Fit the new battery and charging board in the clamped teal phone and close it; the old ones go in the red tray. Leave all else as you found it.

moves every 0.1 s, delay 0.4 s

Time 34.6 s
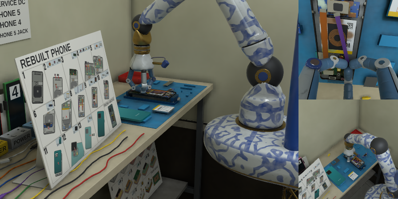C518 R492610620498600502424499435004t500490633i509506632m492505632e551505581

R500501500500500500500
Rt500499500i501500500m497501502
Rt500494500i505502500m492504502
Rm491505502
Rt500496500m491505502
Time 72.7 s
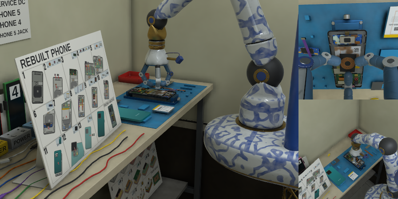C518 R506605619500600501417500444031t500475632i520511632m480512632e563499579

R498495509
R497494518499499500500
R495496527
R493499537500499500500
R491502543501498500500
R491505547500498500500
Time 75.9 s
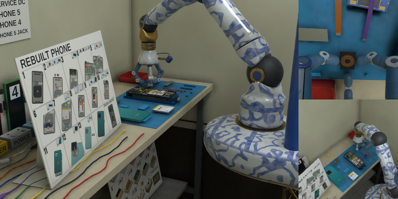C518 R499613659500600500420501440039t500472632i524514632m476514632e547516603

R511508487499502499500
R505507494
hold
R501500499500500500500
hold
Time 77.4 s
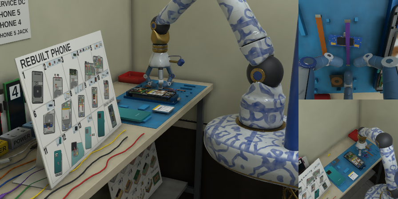C518 R510614646500600500416500445024t500480631i517510630m483510631e555507594

Rt500503498i497498498m503498498
R500502500t500506497i494496496m507496496
R500506500t500495505i507504506m493504506
R500507500t500496504
R500505500
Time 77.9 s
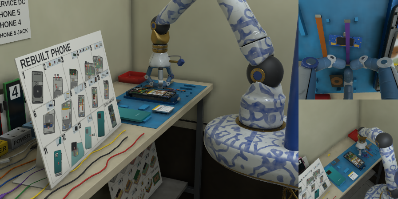C518 R510614646500600500416500445004t500488629i507505627m492504627e555507594

R500503500t500498501
hold
hold
Rt500501500m501500500
Rt500506500i496498500m505498500
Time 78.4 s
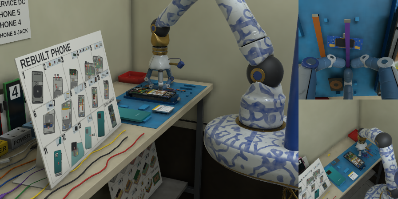C518 R510616646500600500416500445014t500484633i513507632m487507633e554508595

hold
Ri496498500m504498500
Rt500501499i498499499m502498499
Rt500501499i498499499
Rt500501499m502499499
Rt500500501i499500500m500500501
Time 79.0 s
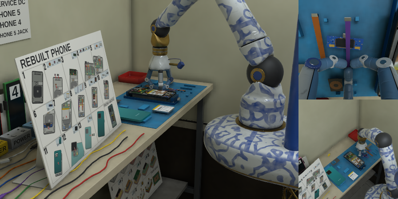C518 R510617646500600500416500445007t500489633i511506633m490506633e554508595

Rt500500501i500500501m500500501
R500498500
R500497500
R500494500
R500490500
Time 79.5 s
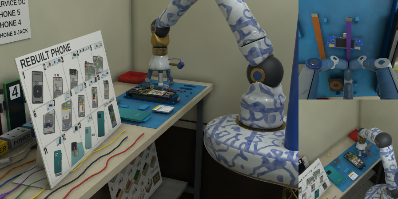C518 R510617646500600500416500445004t500490632i509505632m492505632e554508595

R500491500
hold
hold
R501499501
R503495503501500501500
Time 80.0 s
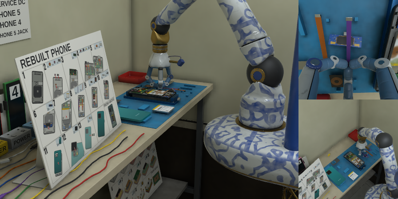C518 R510613646500600500416500445004t500490633i509505633m492505633e555507595

R506492507
R513492513501499502500
R518494520502499503500
R525497526502498504500
R528501528502498504500
R526506527503498504500
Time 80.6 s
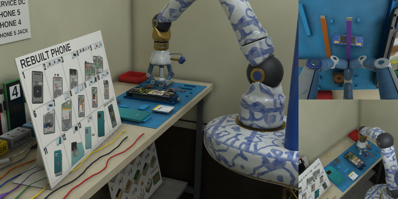C518 R511611647499600501416500445004t500490633i509505633m492505633e557506594

R522510523503498503500
R515513516502499502500e500504509
R508514509
R503511503
R501507501
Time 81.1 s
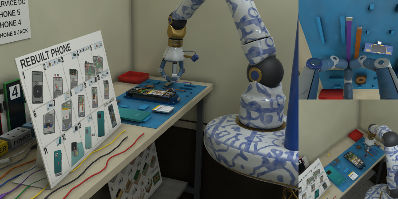C518 R524611660492600505418496442004t500490633i509505633m492505633e564505598

R500503500
hold
hold
Rt500495500i504502500m494504500
hold
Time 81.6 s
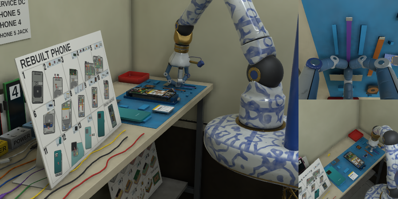C518 R528617665490599506419496442004t500490633i509505633m492505633e563507602

Rm493504501
Rm497502501
R500498500m498501501
R500495500
R500492500m501500500
R500491500m501499500
